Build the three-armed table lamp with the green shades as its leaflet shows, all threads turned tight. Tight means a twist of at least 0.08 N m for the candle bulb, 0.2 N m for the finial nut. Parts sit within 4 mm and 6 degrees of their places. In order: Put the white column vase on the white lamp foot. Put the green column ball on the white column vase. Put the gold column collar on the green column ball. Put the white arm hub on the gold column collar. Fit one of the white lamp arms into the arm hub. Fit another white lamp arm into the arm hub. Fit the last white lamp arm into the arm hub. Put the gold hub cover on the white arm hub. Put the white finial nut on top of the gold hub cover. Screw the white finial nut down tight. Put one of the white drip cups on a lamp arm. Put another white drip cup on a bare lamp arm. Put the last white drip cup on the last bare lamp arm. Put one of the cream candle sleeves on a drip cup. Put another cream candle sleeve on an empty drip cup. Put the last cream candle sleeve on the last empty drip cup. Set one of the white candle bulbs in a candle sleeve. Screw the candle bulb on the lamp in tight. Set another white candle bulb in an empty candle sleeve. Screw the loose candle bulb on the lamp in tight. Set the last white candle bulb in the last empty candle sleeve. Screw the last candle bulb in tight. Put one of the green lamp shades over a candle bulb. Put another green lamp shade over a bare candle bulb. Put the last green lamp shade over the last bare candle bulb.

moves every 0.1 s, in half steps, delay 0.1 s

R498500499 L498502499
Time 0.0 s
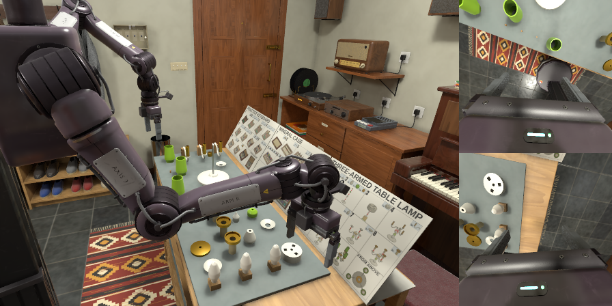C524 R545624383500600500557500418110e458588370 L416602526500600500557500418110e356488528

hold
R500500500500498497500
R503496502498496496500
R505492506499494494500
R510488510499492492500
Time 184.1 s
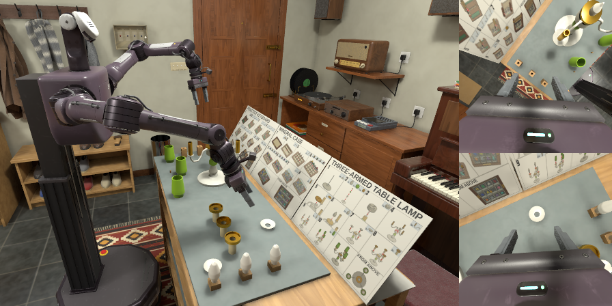C524 R520647468553585498496500400077e425556434 L458590627520597488448500415070e370527649

R544574502498526486500 L474470556502472504500e485478493
R536556500499518489500 L480484542500482503500e492488497
R524536498 L484496531502492501500
R511516499 L491502515
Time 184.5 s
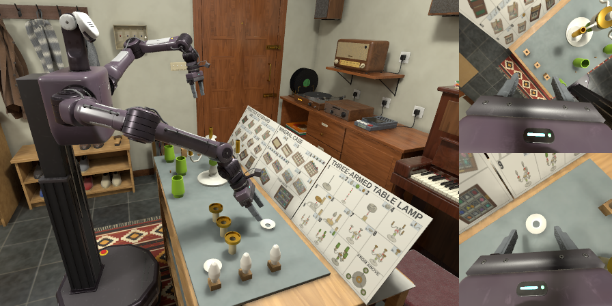C524 R528660468558581489482500402077e430565444 L454586637519598491461500408070e366525649

R501506498 L495502504
hold
hold
hold
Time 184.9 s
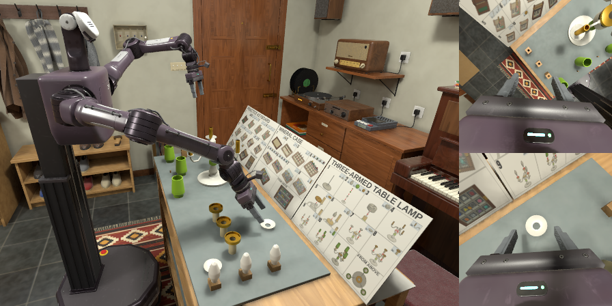C524 R529660468558581489482500402077e431566445 L454586638519598492461500408070e366526649

hold
hold
R498500499 L500500497
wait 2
L497502498
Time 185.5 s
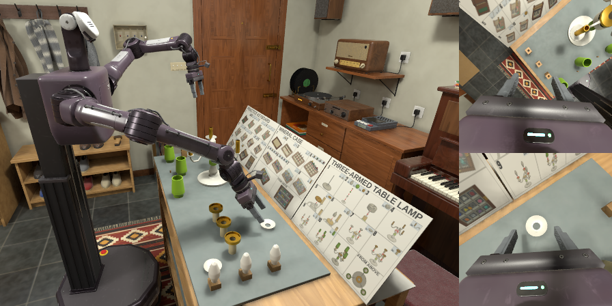C524 R529660468558581490482500402077e431566445 L454586638519598492461500408070e366525649

hold
R502508497
R508520493
R516530492
R522536492
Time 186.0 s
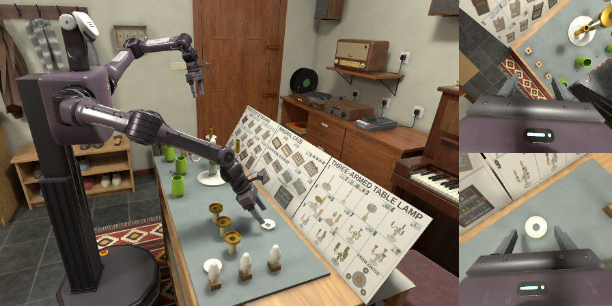C524 R531663467558581489482500402077e432569448 L454586638519598492461500408070e366525649

R522534494
R516528495500502500500
R510516497
R501506498
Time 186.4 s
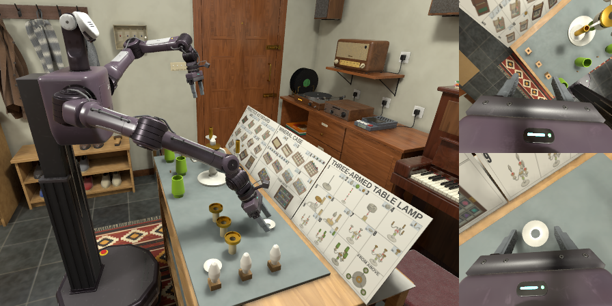C524 R536670466557581489481500402077e433575455 L454586638519598492461500408070e366525649

hold
R497502498500500500460
R497502498500500500460
R496500499500500500460
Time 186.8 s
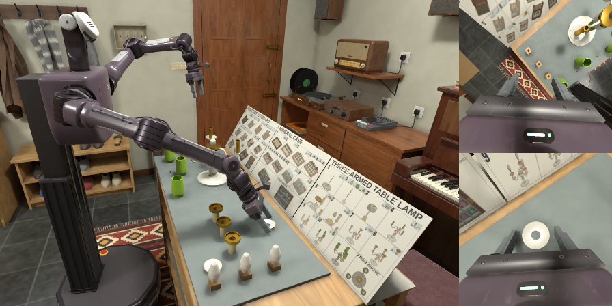C524 R536670466557581489481500402077e433576455 L454586638519598492461500408070e366525649

hold
R497500498500500500460
R498500499500500500460
R498498499500500500490
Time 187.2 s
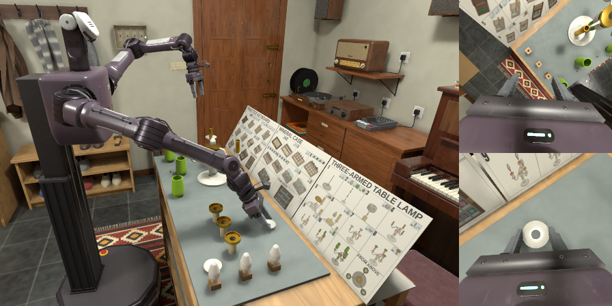C524 R536670466557581489481500402052e433576455 L454586638519598492461500408070e366525649

R496482499500500500490
R496462499500500497490
R498446503e503462487
R493436509500500500500e503454490
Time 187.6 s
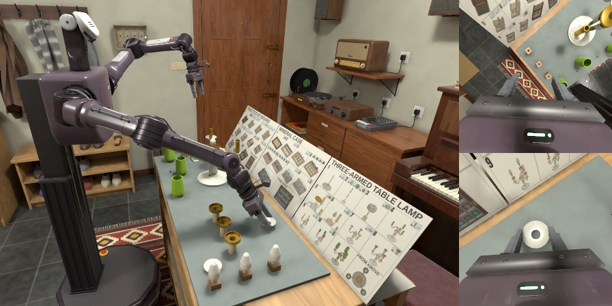C524 R536665466558581489481500402052e433570451 L454586638519598492460500408070e366525649

R488424526502496501500e499450484
R482416542500492500500e498448483
R479416557499488502500e496452492
R476422567499484502500e497452500
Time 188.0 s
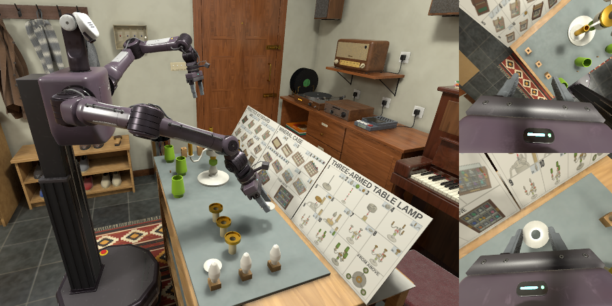C524 R533647474559580491486500401052e432558446 L454586638519598492460500408070e366525649

R472430575500482500500
R470434581500482500500
R470440583500482500500
R469444585502482501500e506466525
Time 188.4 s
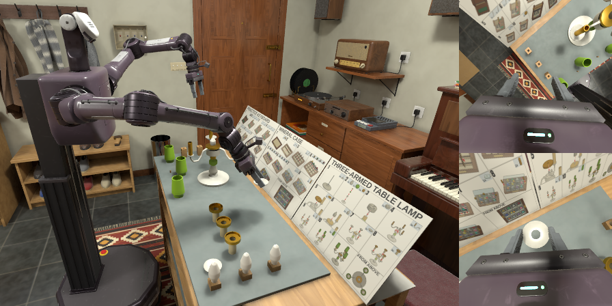C524 R527631491559581499499500400052e431550446 L454586638519598492461500408070e366526649

R468448587502482501500
R467448591500482500500
R466454590500482500500
R466456593500482500500e506474541
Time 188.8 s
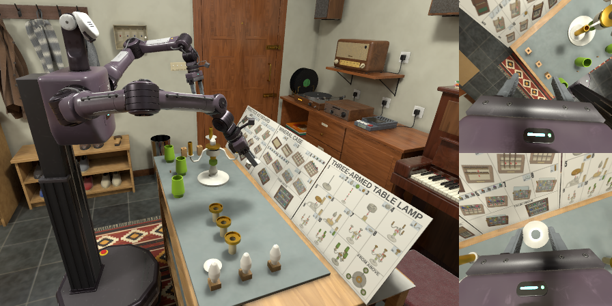C524 R520619511558581508513500401052e432544452 L454586638519598492461500408070e366526649

R466458593500482500500e507474546
R465462594500482500500e507480549
R464468591500482500500e507486549
R466474585500484500500e506486551
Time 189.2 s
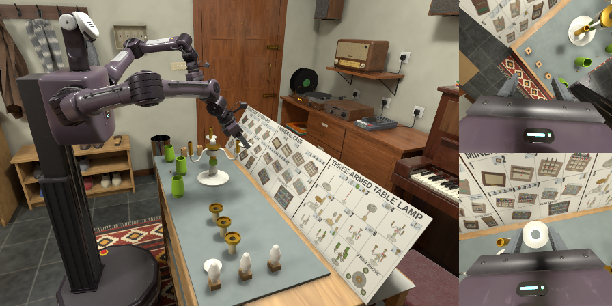C524 R513611532557581515526500404052e433539461 L454586638519598492461500408070e366526649

R473486567500490500500e504492544
R480500548502494501500e505500536
R489514524
R496520505501500498500
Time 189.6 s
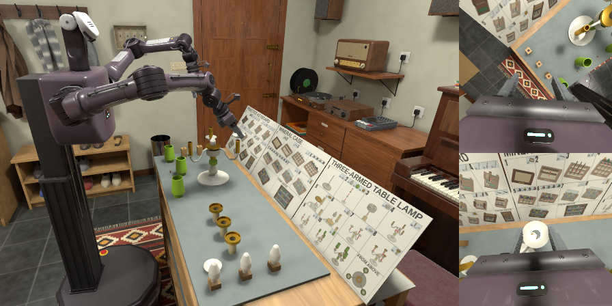C524 R508608546555581519533500406052e434539468 L454586638519598492461500408070e366525649

R498516496
hold
R497502498
hold
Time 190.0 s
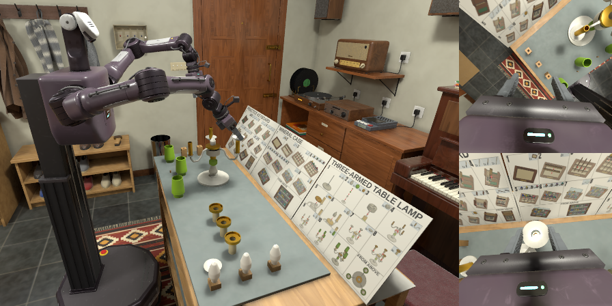C524 R508611546556581520533500406052e434540468 L454586638519598492460500408070e366525649

hold
hold
hold
R498502493
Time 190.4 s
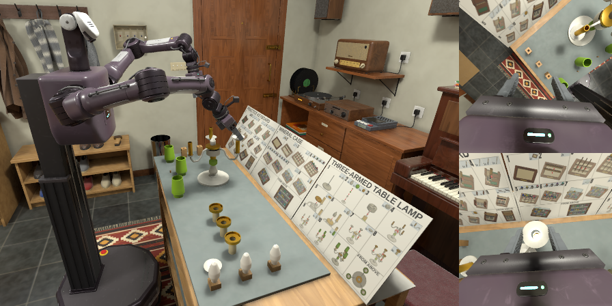C524 R508611546556581520533500406052e434540468 L454586638519598492461500408070e366525649

hold
hold
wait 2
R496504499502500501500
R496508499
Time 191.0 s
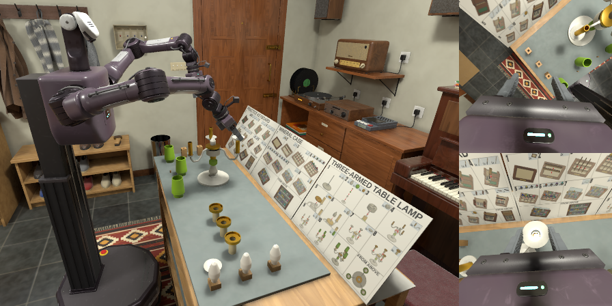C524 R508611546556581520533500406052e434540468 L454586638519598492460500408070e366525649

R497508498502500501500
R498508496
R498508496
R497510498
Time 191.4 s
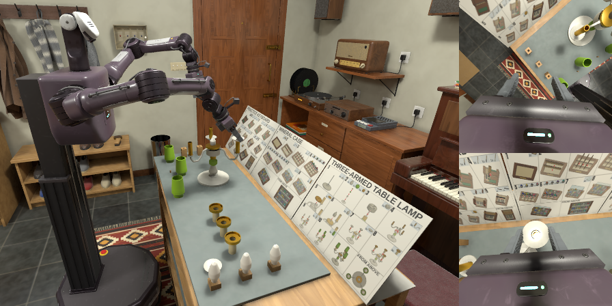C524 R508613546555581520533501406052e434541467 L454586638519598492461500408070e366525649

R497510498
R497508498
hold
hold
